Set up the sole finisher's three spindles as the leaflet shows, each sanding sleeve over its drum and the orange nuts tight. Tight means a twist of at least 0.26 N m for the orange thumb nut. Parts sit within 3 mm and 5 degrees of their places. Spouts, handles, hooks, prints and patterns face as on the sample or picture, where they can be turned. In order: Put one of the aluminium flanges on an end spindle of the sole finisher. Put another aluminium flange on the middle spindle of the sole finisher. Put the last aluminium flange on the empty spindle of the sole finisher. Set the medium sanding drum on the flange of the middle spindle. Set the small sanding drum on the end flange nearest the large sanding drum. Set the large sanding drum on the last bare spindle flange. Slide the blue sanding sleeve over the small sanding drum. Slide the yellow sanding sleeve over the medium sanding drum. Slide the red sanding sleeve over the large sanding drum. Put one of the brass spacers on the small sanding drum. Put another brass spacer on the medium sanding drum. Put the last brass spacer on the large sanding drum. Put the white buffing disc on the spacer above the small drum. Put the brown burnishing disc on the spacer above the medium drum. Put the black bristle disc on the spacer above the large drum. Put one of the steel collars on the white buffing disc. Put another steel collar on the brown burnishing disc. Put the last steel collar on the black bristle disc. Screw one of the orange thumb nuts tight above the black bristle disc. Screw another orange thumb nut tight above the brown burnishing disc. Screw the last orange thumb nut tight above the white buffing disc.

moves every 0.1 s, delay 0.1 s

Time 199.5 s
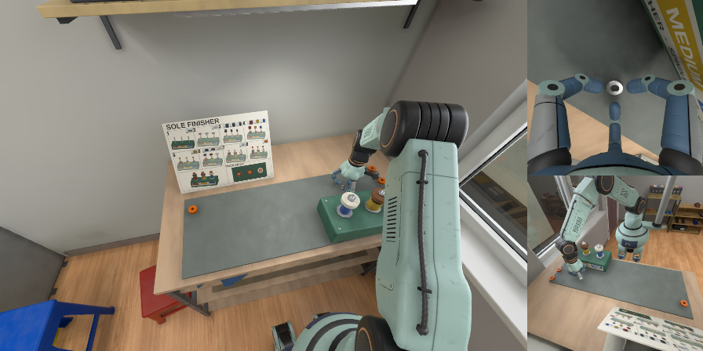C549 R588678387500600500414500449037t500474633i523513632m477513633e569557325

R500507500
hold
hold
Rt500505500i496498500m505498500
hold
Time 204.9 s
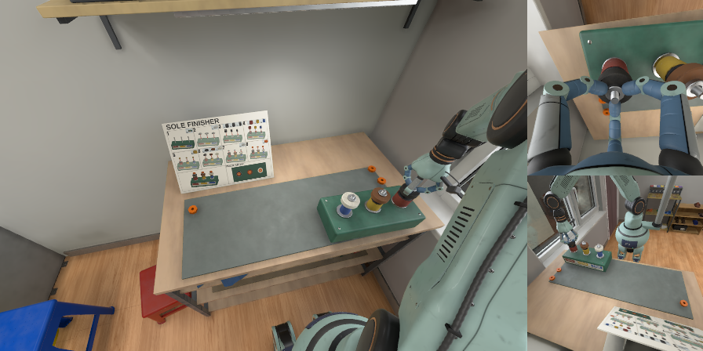C549 R626639354500600500408500540024t500479632i517510633m484509632e581529297

Rt500493500i505503500m493504500
Rt500496500m495503500
Rt500498500
hold
hold
Rt500501500
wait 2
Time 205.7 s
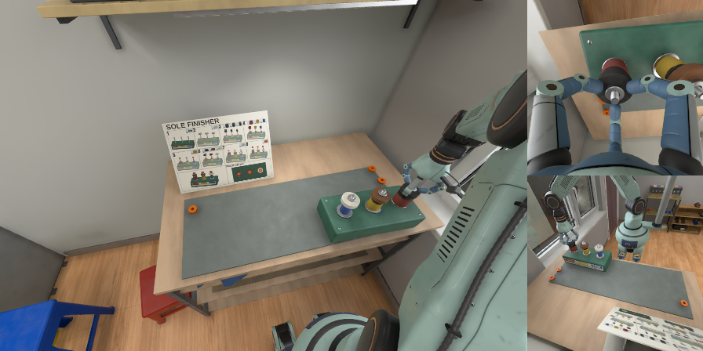C549 R626639354500600500408500540037t500473632i522513632m478513632e581529297

R500491501
R501481503500499500500
R503479514500494500500
R505485528500489500500t500496500i504502500m496502500
R507501541500486500500
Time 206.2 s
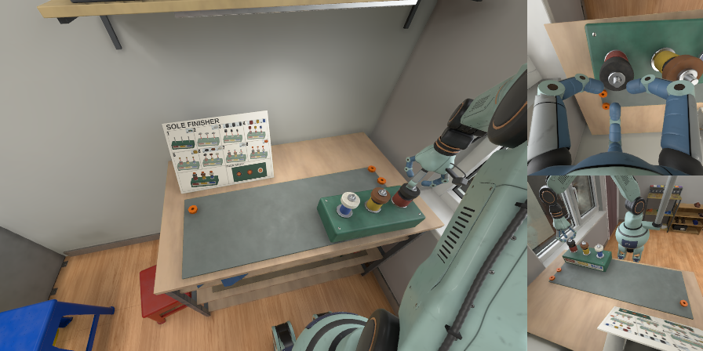C549 R627632359500600500406500534036t500474632i522513632m477513632e580528297

R508516548500485500500
R509524550500485500500
R509526550501486500500
R508531546501486500500
R507538540501486500500
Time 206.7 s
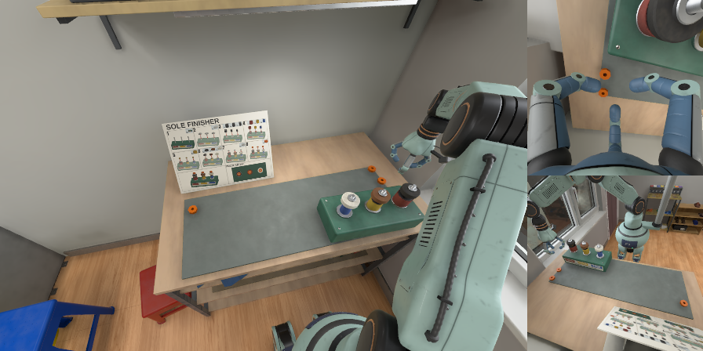C549 R631641384499600499400500508045t500470632i526515632m474515632e587548312

R505547529501486499500
R503551516501486499500
R501547507501486500500
R501539502501487500500
R500529500501491500500
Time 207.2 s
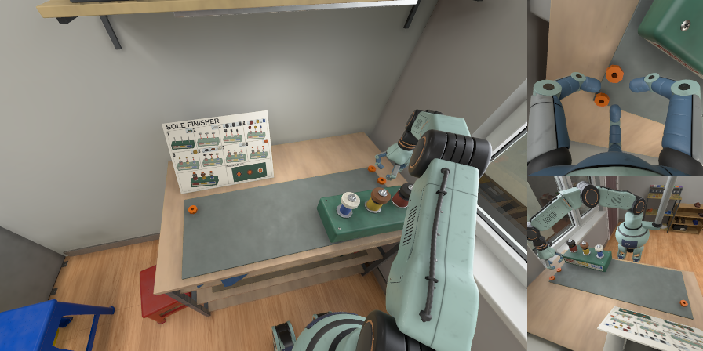C549 R633665394500600499402500481045t500470632i526515632m474515632e592573323

R500520500
R500511500
hold
hold
hold
hold
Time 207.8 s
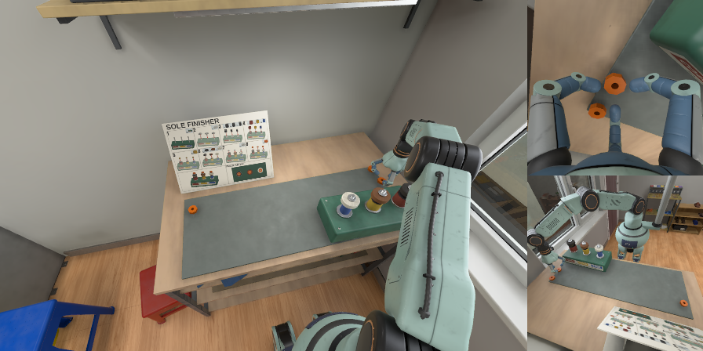C549 R633673394500600500403500476045t500470632i526515632m474515632e593578325

R500507500501503500500
R500515499501506500500t500502500i498499500m502499500
R500517499t500500501i497498499m503499499
R500514499t500502500i498499500m502499500
R500508500t500503499i497498499m503498499
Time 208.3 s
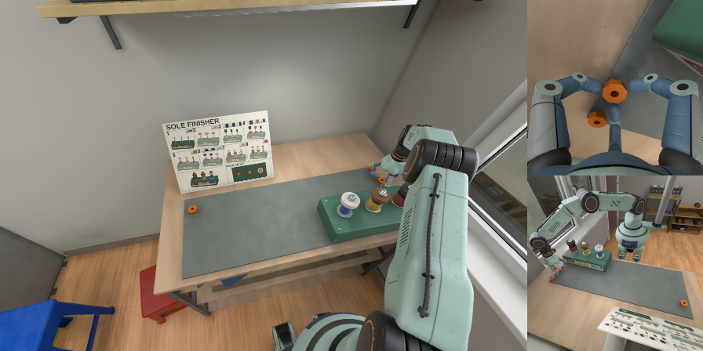C549 R633678394500600500402500481042t500471633i524514632m475514632e593580325

Rt500501500i500500501m499500501
Rm500500501
Rt500504501i496498501m503498501
Rm504498500
Rt500505500i495497500m505498500
Rt500504500i495497500m505498500
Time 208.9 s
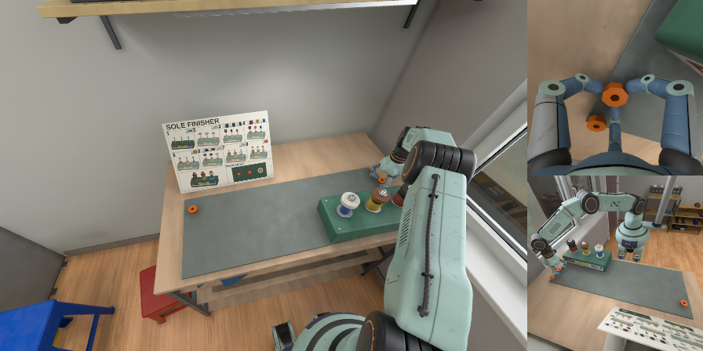C549 R633679394500600501402500481034t500475633i521512633m478513633e593581325

Rt500500499i497498498m502499499
Rt500502497i494496495m505496496
Rt500505496i491495493m509495494
hold
Ri492496496
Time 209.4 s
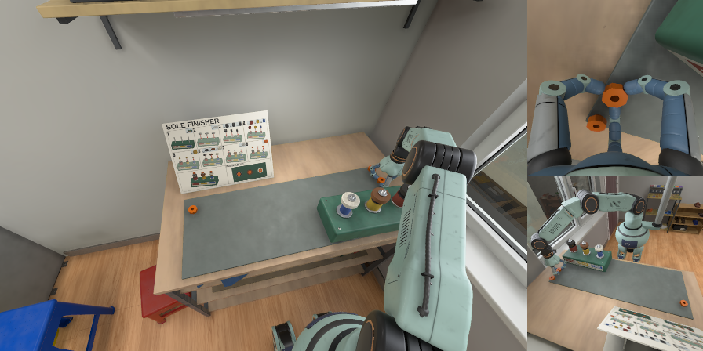C549 R633680394500600501402500481030t500476632i519511632m480511632e593581325

hold
hold
R500490500
R500480500
R500469500500496500500
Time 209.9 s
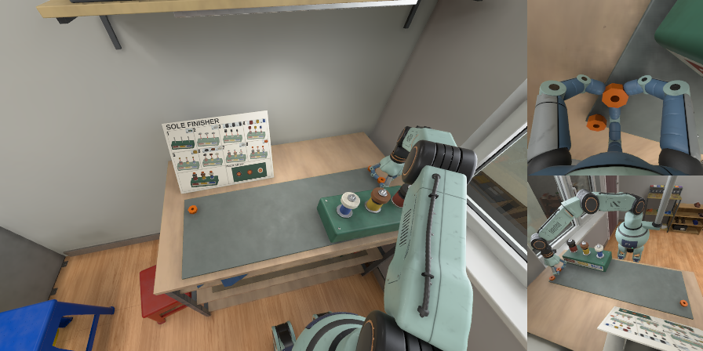C549 R632678394500600500402500481030t500476632i519511632m480511632e593580325

R500462499500492500500
R499453495500490500500
R498451488499490500500
R497451479499489500500
R495454471499489500500
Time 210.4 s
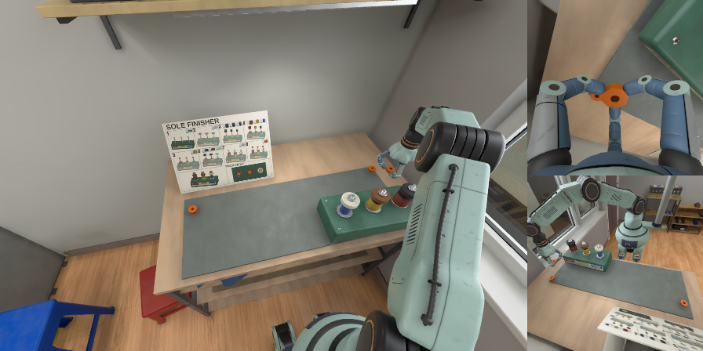C549 R632657392500600500405500468030t500476632i519511632m480511632e591565321

R493459465500490500500
R493463462500490501500
R493464461499490501500
R493463461499490500500
R493463460499490500500
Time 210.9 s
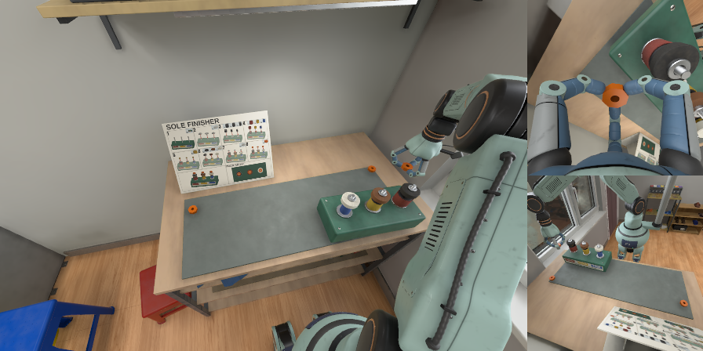C549 R629634373500600501413500450030t500476632i519511632m480511632e584538306

R493466461499489500500
R494479467499489500500
R496492475499491500500
R498505487499495501500
R500511496
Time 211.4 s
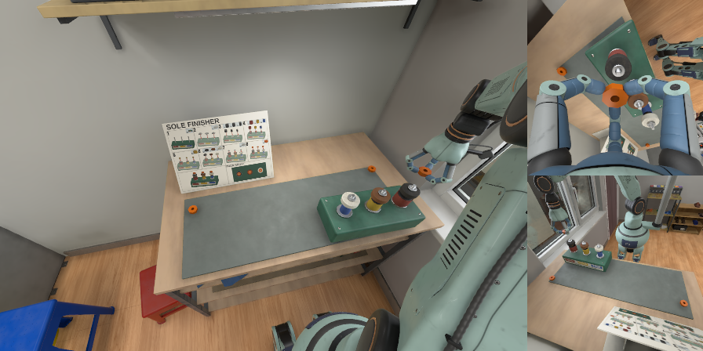C549 R626621355501600501424501435030t500476632i519511632m480511632e577523291

R501511500
R500506501
hold
hold
hold
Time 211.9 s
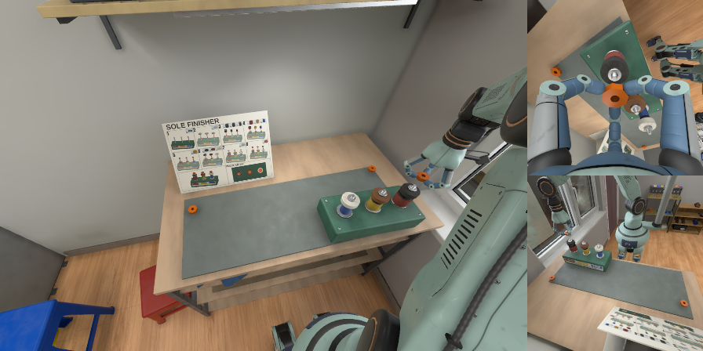C549 R626624354500600500425500434030t500476632i519511632m480511632e578524292

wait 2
R501507500
R501515500
R501518500
R501517500
R500513500m508495495
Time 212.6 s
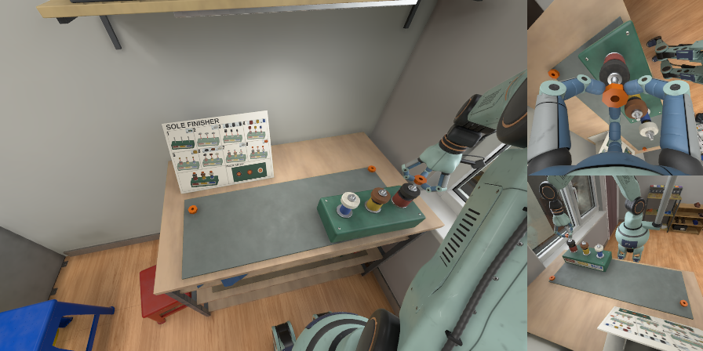C549 R626630354500600500425500434030t500476632i519511632m480511632e579526294

R500511500
R500508500
R500507500
hold
hold
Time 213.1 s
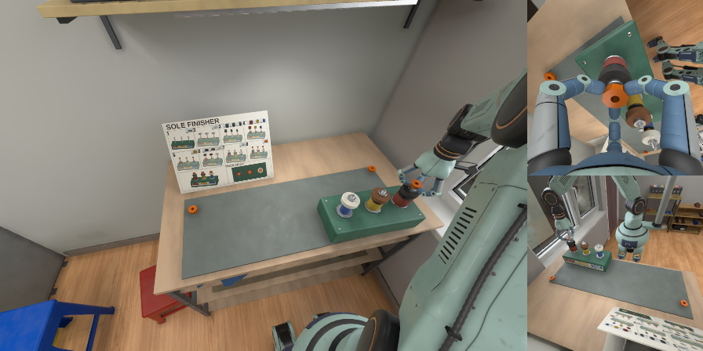C549 R626635354500600500425500434030t500477631i519511632m480510631e580527296

R500502500500521500500
R500502500500543500500
R500503500500552500500
R500502499499553500500
R500502500499554500500
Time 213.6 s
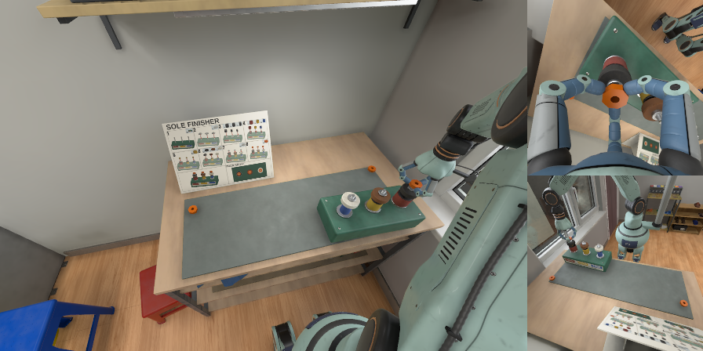C549 R626635354500600501403500477030t500477631i519511632m480511631e580527295

R500503500500554500500
R500502500500553500500
R500502500499553500500
R500502500499553500500
R500502500500554500500
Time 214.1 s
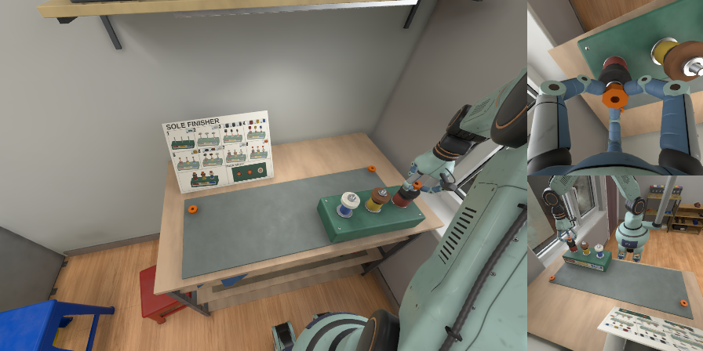C549 R626635354500600500427500568030t500477631i519511632m480511631e580527296

R500502500500553500500
R500502500500554500500
R500502500500554500500
R500502500500554500500
R500502500500553500500
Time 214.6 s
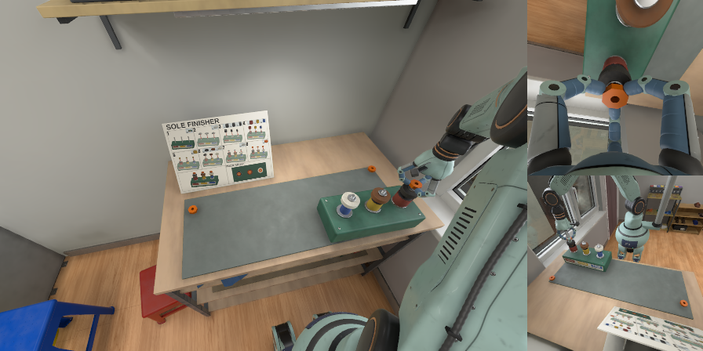C549 R626635354500600500517500599030t500477631i519511632m480511631e580527296

R500502500500553500500
R500502500500553500500
R500502500500553501500
R500502500500554501500
R500502500499553500500
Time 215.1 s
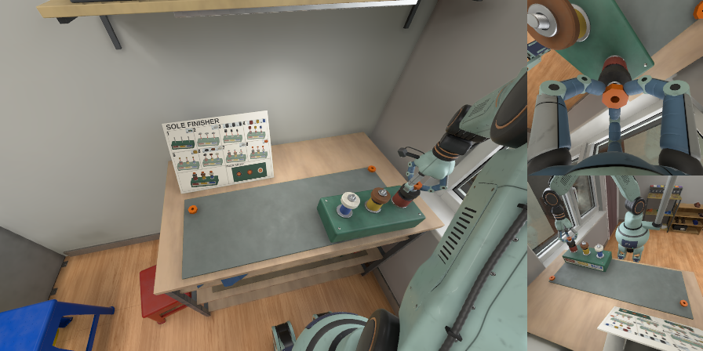C549 R626635354500600500591500541030t500477631i519511632m480511631e580527296

R500502500499554500500
R500502500500553500500
R501502500500553500500
R500502500500553500500
R500502500499553500500
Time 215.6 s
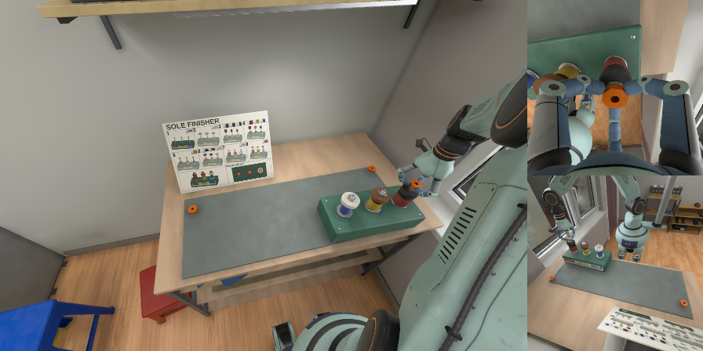C549 R626635354500600500584500446030t500476631i519510632m480511631e580528296

R500502500499553500500
R500502500500553500500
R500502500500553500500
R500502500499554500500
R500502500499550500500t500504499i494497498m506497498
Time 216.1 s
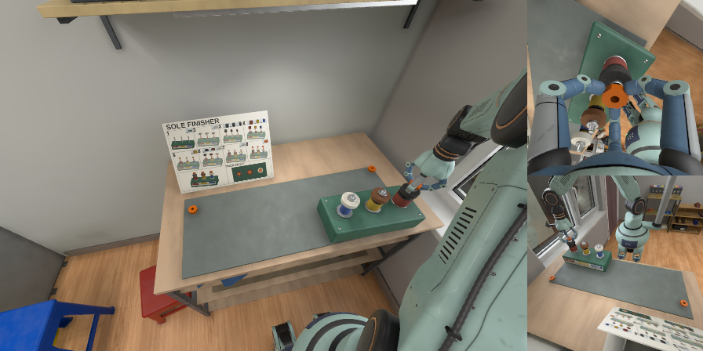C549 R626635354500600501503501400030t500476631i519510631m480511631e580527296

R500502500500531500500t500501499i498499499m502499499
R500502500500512500500t500499500i501500500m499500500
Rt500497500i502502500m497501500
Rt500495500i504503500m496502500
hold
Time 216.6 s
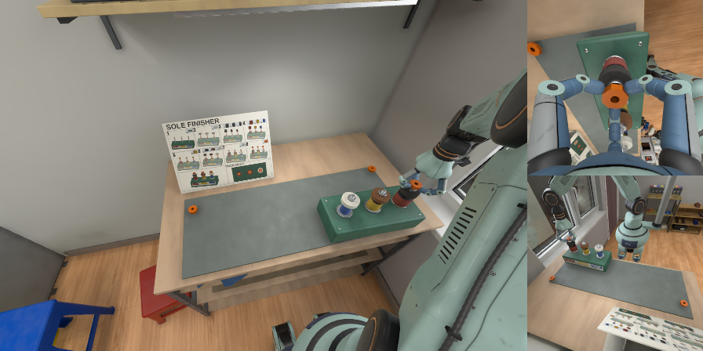C549 R626635354500600500456500410033t500475631i521511631m479511631e580527296

Ri503502500
Rt500499501i502502501m499501501
Ri502501501m499502501
hold
Rm499501501
Ri501501500
hold
R500500500500496500500
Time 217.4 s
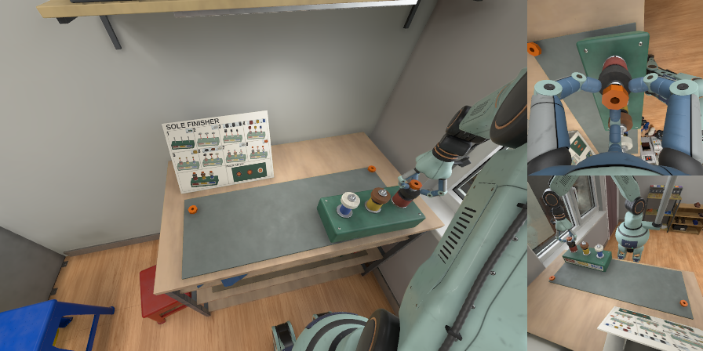C549 R626636354500600500456500410043t500470632i525514632m475514632e580528296

R500500500500477500500
R500500500500457500500
R500500500500447500500
R500500500500444500500
R500500500501443500500
